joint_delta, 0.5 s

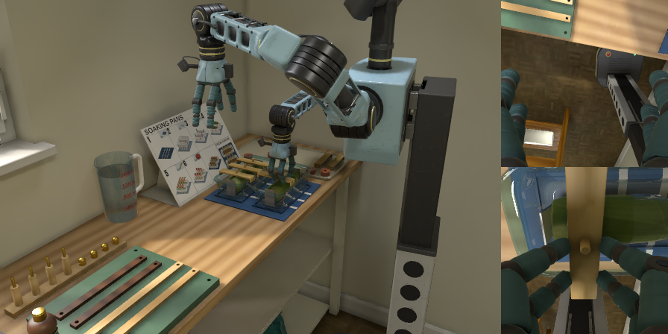R joints 65 37 -88 118 -114 88 0, 359 -84 111, 0 -1 -100, -16 -99 1, 21, tips 18 -18 130, 19 19 131, -19 18 131, -19 -19 130. L joints -4 125 26 104 129 -99 117, 385 341 465, 0 0 -100, 0 -100 0, 112, tips 19 66 131, 19 -66 131, -19 -66 131, -19 66 131. Torso joints 828. Base. Camera -126 1341 824, 35 -84 -41, -92 -38 -2

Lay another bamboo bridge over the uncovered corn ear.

R499493498494497496491485t500522490i500464479m500463478r500536480 B500500500
